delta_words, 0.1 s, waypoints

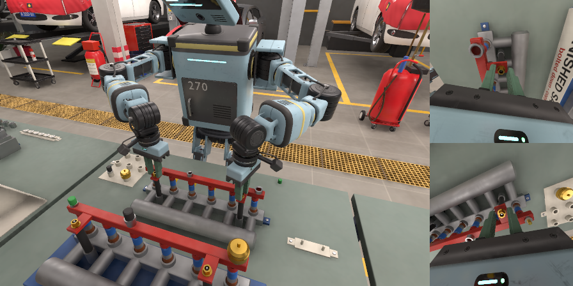R -202 486 582, 0 100 0, -88 0 47, 25. L 81 486 485, -1 100 -1, -61 -1 -79, 25. Base. Camera 1486, 0 54 84, 100 0 0

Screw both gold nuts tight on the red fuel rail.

R away 1 ccw 16 L down 1 ccw 16 B500500500
